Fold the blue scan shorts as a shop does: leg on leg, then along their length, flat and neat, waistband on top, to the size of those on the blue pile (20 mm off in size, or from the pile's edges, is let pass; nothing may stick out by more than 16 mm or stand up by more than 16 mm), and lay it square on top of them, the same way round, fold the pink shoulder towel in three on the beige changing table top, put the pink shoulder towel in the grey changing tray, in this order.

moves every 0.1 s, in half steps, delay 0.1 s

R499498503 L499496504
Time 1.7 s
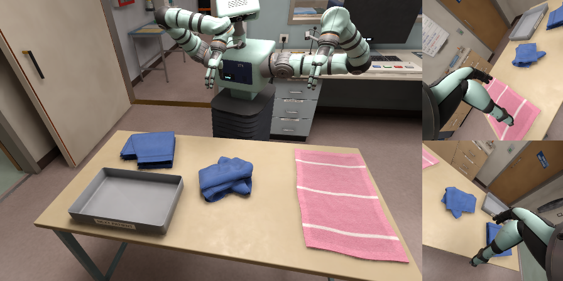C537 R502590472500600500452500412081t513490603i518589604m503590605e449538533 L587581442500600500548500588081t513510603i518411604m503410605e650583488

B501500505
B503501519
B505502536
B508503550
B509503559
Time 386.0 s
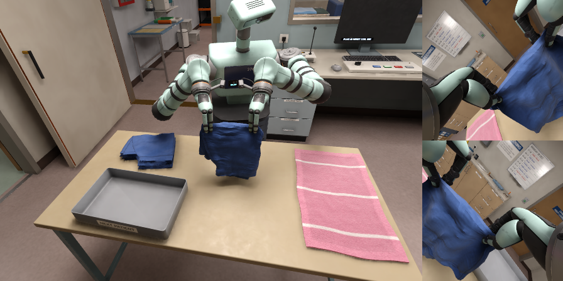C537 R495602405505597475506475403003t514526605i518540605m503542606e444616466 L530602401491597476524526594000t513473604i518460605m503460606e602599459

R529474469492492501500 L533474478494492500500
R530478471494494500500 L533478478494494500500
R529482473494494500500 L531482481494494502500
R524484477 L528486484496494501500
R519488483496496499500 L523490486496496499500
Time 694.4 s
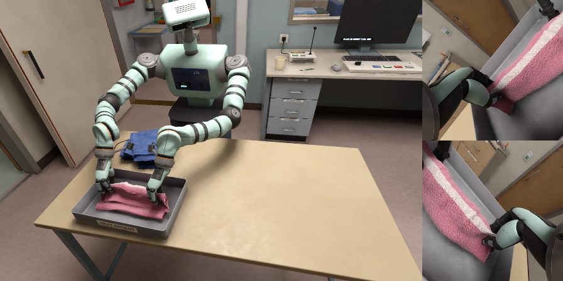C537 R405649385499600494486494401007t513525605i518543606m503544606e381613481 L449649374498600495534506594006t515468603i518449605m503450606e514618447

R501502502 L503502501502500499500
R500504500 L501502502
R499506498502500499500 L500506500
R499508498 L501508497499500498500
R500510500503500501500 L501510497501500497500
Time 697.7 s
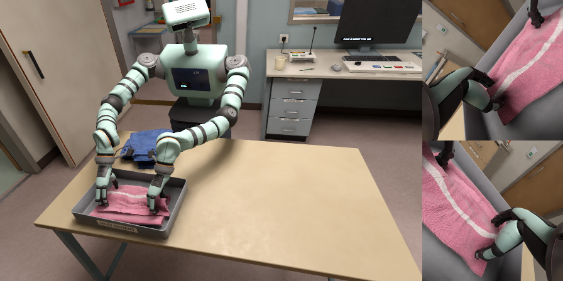C537 R404655384500600497486497401067t513500604i518579605m504580605e385614480 L449655373499600497535503594029t513479603i518439605m504435605e511617448

R502496506498500501500 Lm500502500
Lt500501501
R499498504
hold
L504498505500498500500
Lm500501500
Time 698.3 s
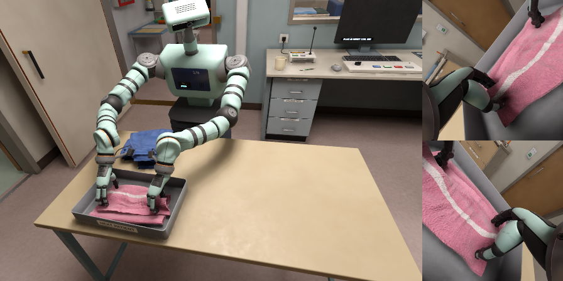C537 R404655384499600496486496401067t513500604i518579605m504580605e384615480 L449655373499600497535503594030t513481604i518440605m504437605e511617448

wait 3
R501498504
Rm500499500 L501498504499500503500
hold
L501496504500500500500
hold
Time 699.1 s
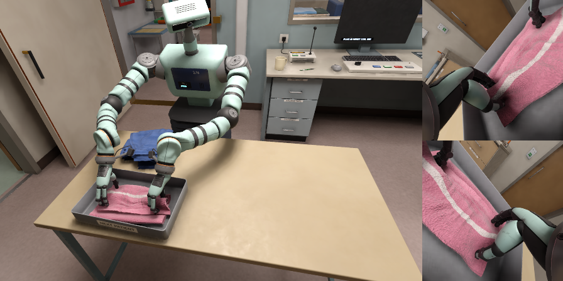C537 R404655384499600496486496401067t513500604i518579605m504579605e384615480 L449655373498600497534504594030t513481604i518440605m504437605e512618448

L501498504
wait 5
L501498504
hold
hold
Rt500498500i500501500m500501500 Lt500501500
Rt500496500i500504500m500504500 Lt500506501i500494502m500496501
Lt499515501i500484502m500487501
Rm500504500 Lt500521500i500479500m500481500
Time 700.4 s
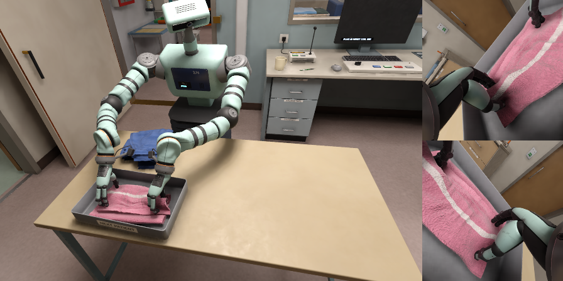C537 R404655384499600496486496401071t512497604i518582605m503581605e384615480 L449655373499600497534504594035t513484605i518438606m504435606e512618448

Rt500498501m500503500 Lt500519499i500481498m500483499
Lt500515498i500486497m500487498
Lt500510498i500491498m500492499
Rt501499500 Lt500507498m500495499
Ri500498501 Lt500504499i500501501
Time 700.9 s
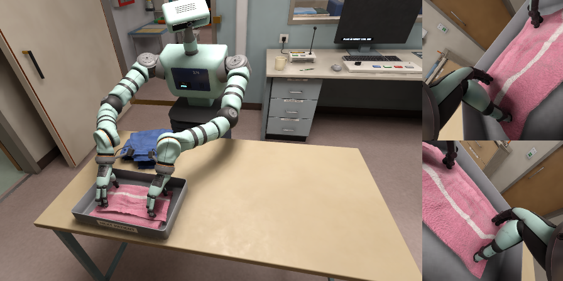C537 R404655384499600496486496401075t512496605i518583605m503584605e384615480 L449655373499600497534503594080t513507604i518414604m504415605e512618448

Rt500505501i500494501m500498500 L501496504i500504501m500499500
Rt500512502i500490501m500495500 Lt501500500
Rt500519502i500487501m500493500 L501496504t501498501m500501501
Rt501514501 Lt500497501m500502501
Rt500505499i500496500 L501496504t500497501m500502501
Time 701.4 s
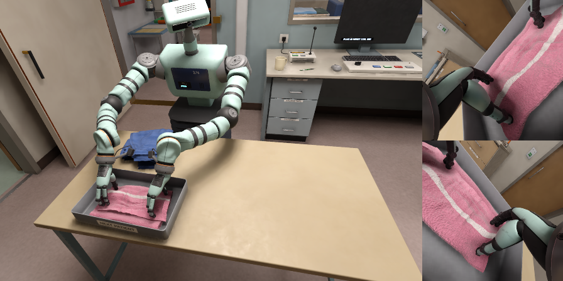C537 R404655384499600496486496401055t513508607i518572606m504579605e384615480 L449655373499600497534503594080t513508604i518417605m504414605e512618448

Rt500497499i500501500 Lt500496501i500502500m500501500
Rt500494499i500502499 L501494504t500490502i500506501m500503500
Rt500494499 Lt500485502i500509501m500505500
R503496503t500495499i500502499 Lt500485501i500509501m500505500
L501496504500502500500t500492500i500505500
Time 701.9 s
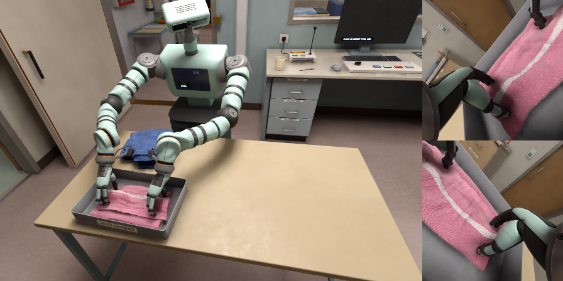C537 R404655384499600496486496401056t513506606i518572606m504577605e384615480 L449655373499600497534503594063t513497606i518424606m504418605e512618448

Ri500501500m500499500 Lt500499499
R501498502 Lm500502500
Rt500499500 Lt500503499m500502500
Lm500503500
Li500501500
Rt500499500i500501500 Lm500502500
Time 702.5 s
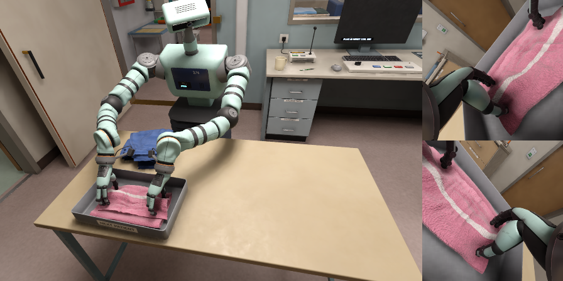C537 R404655384499600496486496401059t513503605i518573606m503577605e384615480 L449655373499600497535503594057t513494605i517427606m504422605e512618448

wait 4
Lt500501500
hold
R503498503
hold
R501496504t500499500i500502500m500501500 Lt500501500i500499500
R501494502t500496500i500505500m500503500 L501494504t500505500i500495500m500497500
R501490502t500494499i500509500m500506500 L501490504t500508500i500491500m500494500
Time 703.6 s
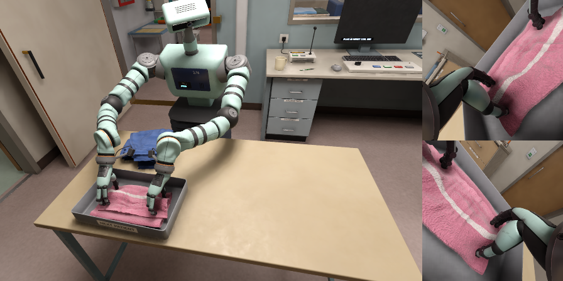C537 R404655384499600496486496401061t512502605i518574606m503577605e384615480 L449655373499600497535503594058t513495605i517427606m504423605e512618448

R501486504502500499500t500494499i500509500m500506500 L503486503t500509500i500490500m500494500e499488496
R501480504 L503482503e501486496
R501476504 L503476503m500498500
R502474506 L502474506
R501474508 L502474506
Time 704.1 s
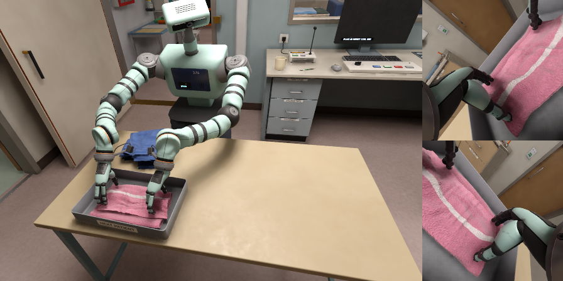C537 R404651384500600497486497401075t512496604i518584606m503583605e384613479 L449651373499600497535503594076t513505605i518416606m504417605e513616447

R501474510 L503474508
R504474511502500499500 L504474511502500499500
R505474513 L505474515
R504474518502500499500 L506476517502500499500
R505476520503500501500 L507478519
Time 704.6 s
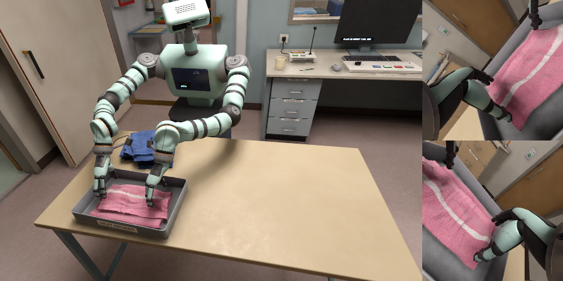C537 R405645387500600498486498401075t512496604i518584606m503583605e382611480 L450644375499600498534503594076t513505605i518416606m504417605e514615446

R507478521504500501500 L505478521502500499500
R505482520 L505482521
R503486516 L504486518502500499500
R505488513 L505488513
R503492509 L503490509502500499500
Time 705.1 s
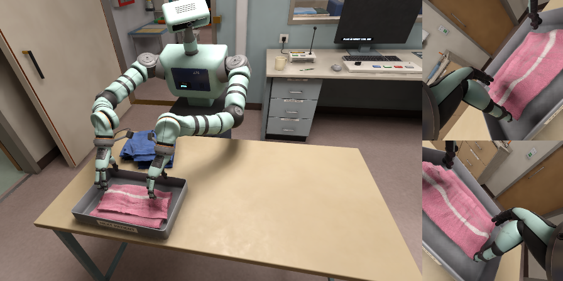C537 R406640391500600500486500401075t512496604i518584606m503583605e379610481 L451640380500600499535501594076t513505605i518416606m504417605e517615446

R502494506
hold
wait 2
Rt500507500i500495500m500494500 Lt500495500i500504500m500506500
Rt500512500i500490500m500489500 Lt500490500i500509500m500511500
R501498502502500499500t500513500i500490500m500488500 L503498501t500490499i500510499m500512500
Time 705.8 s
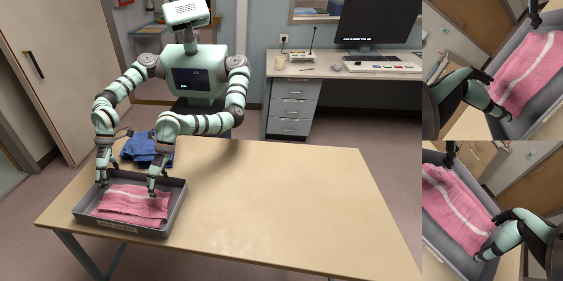C537 R406640392500600500486500401073t512497604i518583606m503582605e378610481 L451640380500600500535500594074t513504605i518417606m504418605e517615446

Rt500512500i500490499m500488500 L503500501502500499500t500491499i500509499m500512500
R500500500502500499500t500513500i500490500m500488500 L502500499t500490500i500509500m500512500
R500500500t500512500i500489500m500488500 L502500499502500499500t500488500i500512500m500512500
R500500500502500499500t500511500i500488500m500488500 L504500499t500488500i500512500m500512500
R500500500t500510500i500488500m500489500 L503500497502500499500t500490500i500512500m500512500
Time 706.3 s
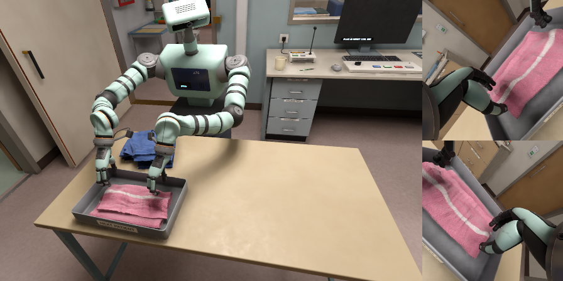C537 R406641391500600502486502401036t512516604i518566606m503563605e379610481 L451641380501600501535499594041t513488605i517433606m504437605e516615446

R500500500502500499500t500508500m500495500 L503500497504500499500t500490500i500508500m500505500
R497500499t500503500i500494500m500495500 L503500497t500492500i500506500m500504500
R497500499503500501500i500498500m500499500 L501500497502500499500t500496500i500505500m500502500
R498500501504500501500t501507498i500493498m500495499 L504500499502500499500i500501500m500501500
R500500500t500502500i500498500m500499500 L504500499502500499500t501492498i500507498m500504499
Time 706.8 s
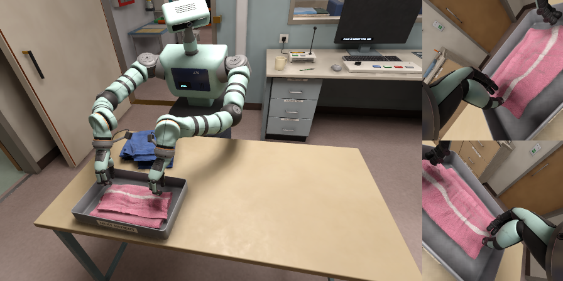C537 R405642390501600504486504401015t512525605i518553606m503553606e381609480 L452642378501600504534496594016t513475605i517447606m504447606e515613446

R500502500502500499500t501507498i500495499m500497499 L503502497502500499500t500498500i500501500m500501500
R500502500502500499500t500498501i500502501m500501500 L503502497504500499500
R500500500502500499500 L503500497m500499500
R500500500502500499500 L502498499502500499500
R500498500502500499500i500501500 L502500499
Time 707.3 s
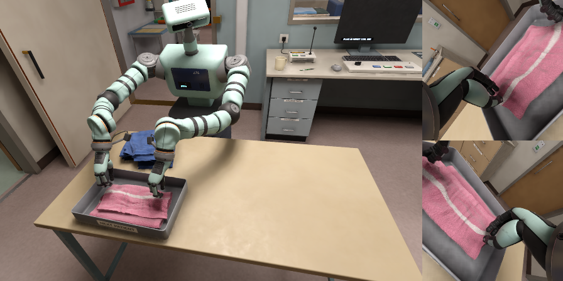C537 R405643390501600507486507401010t513528604i518551605m503551605e382609479 L452643377502600507534493594011t513473605i517449606m504449605e513612446

R498498501502500499500 L502500499502500499500
L503498501
L503498503
R501498504501500502500 L503498503
hold
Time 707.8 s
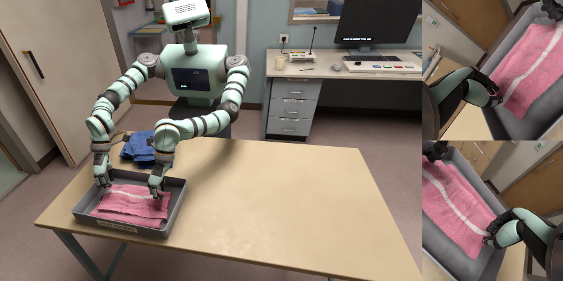C537 R405644389502600508486509401012t513527605i518552605m503552605e383609479 L452644376503600508534491593012t513473605i517449606m504448605e512611446

R501496502500500500500
hold
L501496504
hold
R501498504
R501500504 L501498504
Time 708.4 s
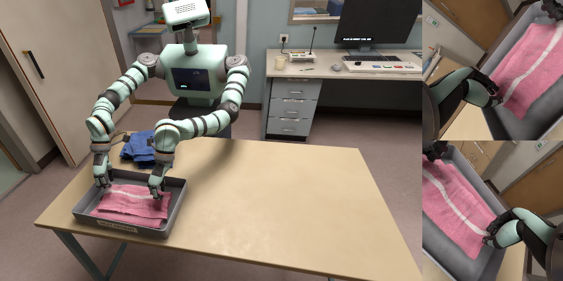C537 R405644389501600509486509401012t513527605i518552605m503552605e383608478 L452644376503600508534491593012t513473605i517449606m504448605e512611446

R501502504 L501502504
R501504504 L501506504
R501508502 L501508504
R501510502 L503510503
R503512503 L503512501
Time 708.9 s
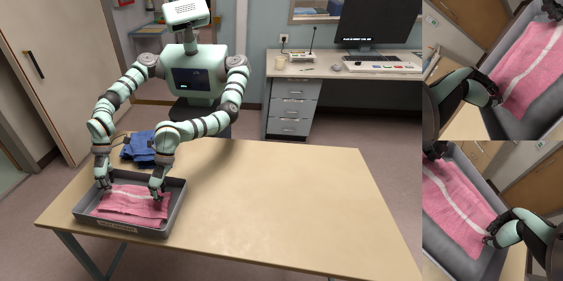C537 R404646389501600509486509401012t513527605i518552605m503552605e384609479 L452646376503600508534491593012t513473605i517449606m504448605e511612446

R503514503 L501514502
R501514504 L501514504
R501514504 L503514503500498500500
R501514502 L503514503
R501512502 L501512504
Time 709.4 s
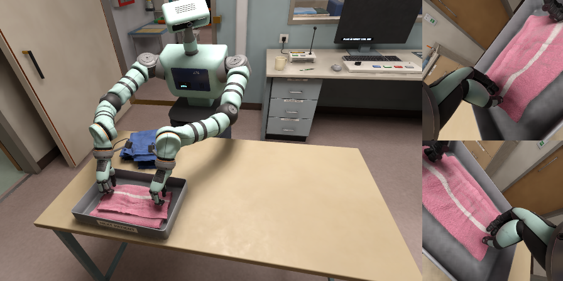C537 R405651389501600509486509401012t513527605i518552605m503552605e384612479 L452651375503600508534491594012t513473605i517449606m504448605e511613447

R501512504 L501512502
R501512504 L501510502
R501508502 L501508504
R501506502 L501508504
R501504504
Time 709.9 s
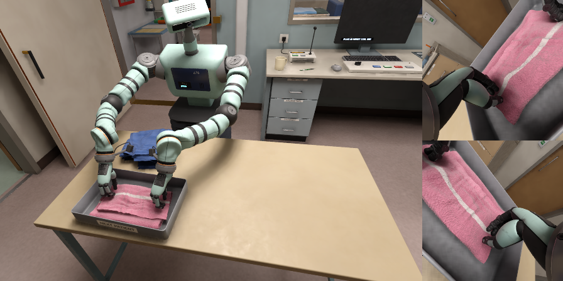C537 R405654389501600509486509401012t513527605i518552605m503552605e385613479 L452654375503600508534491594011t513473605i517449605m504449605e510615447

L501504504i501498500m500499501
R501500502
Lm500498501
Rm500501501
hold
Li500497501
Lm499497502
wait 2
R501498502t500495500i500506500m500507501 L501500504t500502500i500495501m500495502
R501496502t500493500i500509500m500510501 L501498504m500495501
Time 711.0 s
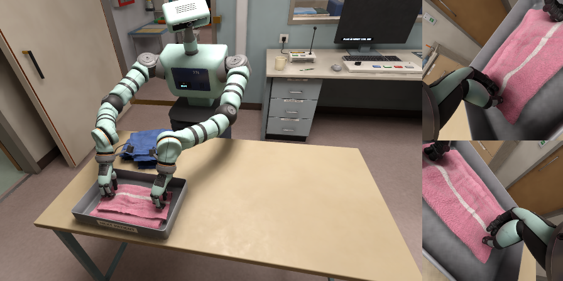C537 R405655389501600509486509401012t513527605i518552605m503551605e385614479 L452655375503600508534492594012t513473605i518449605m503449605e510615447

R501492502i500510500m500511500 L501494504i500495501m500494501
R501488502i500508500m500509500 L501488504i500496500
R501484502i500505500m500506500 L501482504
R501482504i500502500 L501478504m500499500
R502478506i500498500m500499500 L502476506i500501500m500502499
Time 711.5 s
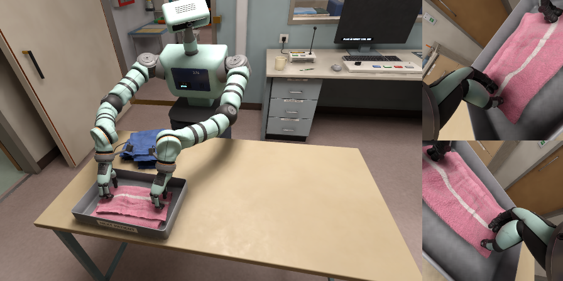C537 R405653389501600509486509401030t513520605i518562605m503563605e385613479 L452653375503600508534491594019t513475605i518444605m503443606e510614447

R501476504i500496500m500496500 L500478506502502499500i500503500m500503499
R501478504m500495500 L500482506
R499480504 L500486506
R499482504 L498490505m500501500
R501482504 L494492506
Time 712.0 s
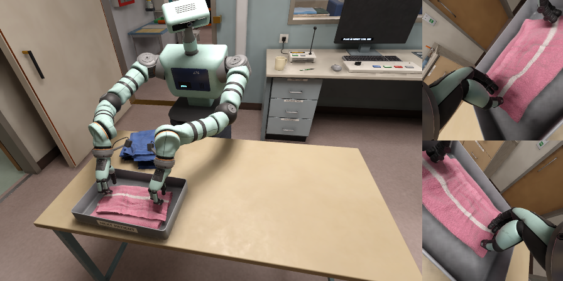C537 R405649389501600509486509401027t513520605i518559605m503559605e384611479 L452649376503600509535490593016t513475605i518446605m503446605e510612447

R501482504 L489494510
R500482506 L483496512
R501482508 L479496514
R501484510 L479494514
R501484508 L481496513
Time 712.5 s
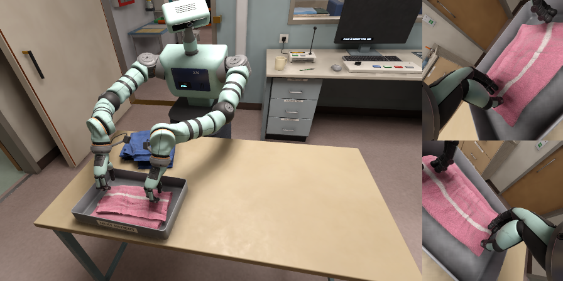C537 R404644389501600509486509401026t513520605i518559605m503559605e383609479 L448648377503600509534490593016t513475605i518446605m503446605e507611447

R501484508 L484496510
R501486508 L492496507
R501486508e499490498 L498498505
R503486508e499488498 L501504504
R502486506 L501508504
